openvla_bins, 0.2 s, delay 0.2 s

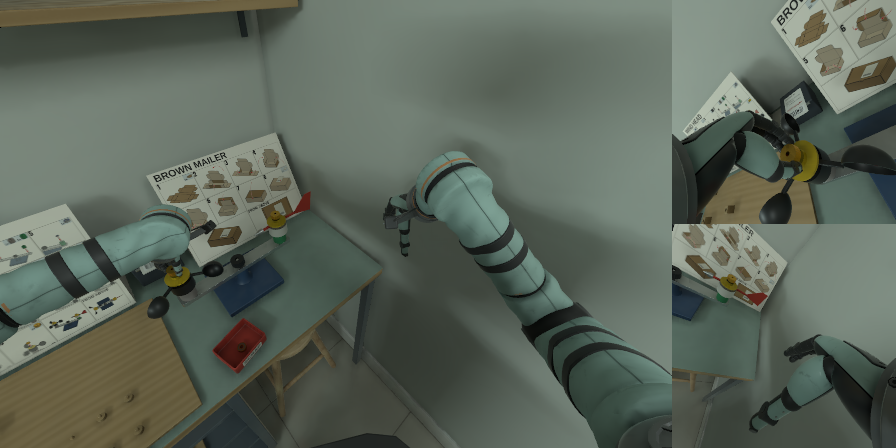R 120 18 542, -1 73 68, -18 -67 72, 81, tips 13 -10 103, 18 89 104, 3 90 105. L -370 102 614, -2 73 68, 88 33 -34, 21, tips 13 -23 105, 20 -57 106, 5 -56 106. Base. Camera 684, 1 -73 -68

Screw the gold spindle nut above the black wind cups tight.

128 128 128 128 128 128 255 128 128 128 128 128 128 128 128 128 128 128 128 129 172 169 12 128 126 127 128 129 128 128 129 128 128 128 128
